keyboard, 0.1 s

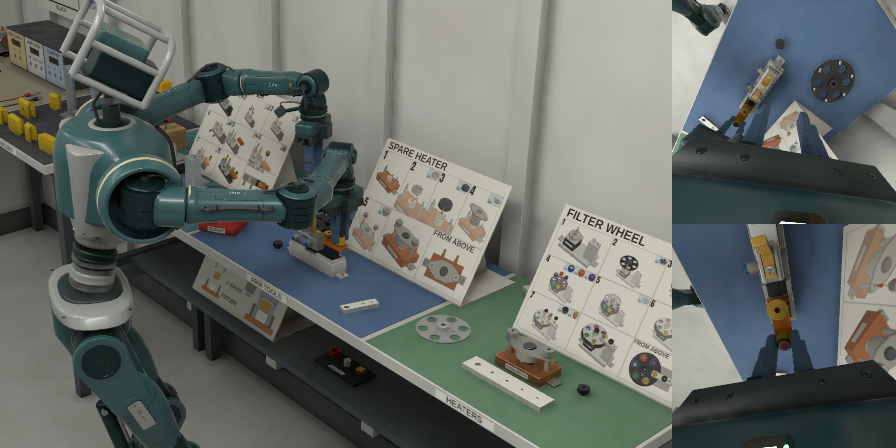R 22 1086 2298, 0 100 0, 74 0 68, 19. L -45 958 2442, 1 100 -1, 42 0 91, 38. Base. Camera 1193, 0 42 91, 100 -1 0

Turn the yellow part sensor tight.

R> f1 e12 x19
